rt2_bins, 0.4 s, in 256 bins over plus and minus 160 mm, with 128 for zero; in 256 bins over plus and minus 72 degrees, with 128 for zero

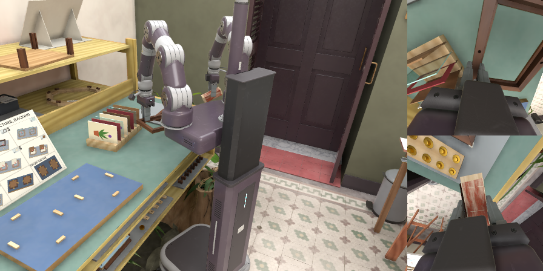R 373 -368 167, 1 -1 -100, 86 -50 1, 49. L 407 90 118, -2 1 -100, -100 8 2, 15. Base. Camera -789 947 786, 60 -65 -46, -71 -70 6

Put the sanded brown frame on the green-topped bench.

0 128 128 128 128 128 128 144 131 89 105 127 129 68 254 128 128 128
